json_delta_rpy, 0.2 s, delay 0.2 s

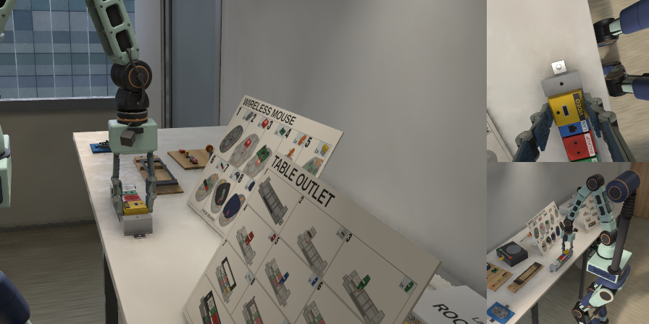R 348 5 55, 0 0 -100, -100 2 0, 50. Base. Camera 142 -1212 502, 34 90 -27, 94 -34 3

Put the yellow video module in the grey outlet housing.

{"arm": {"position": {"x": -0.1, "y": -0.1, "z": -5.5}, "grip": 0.29}}
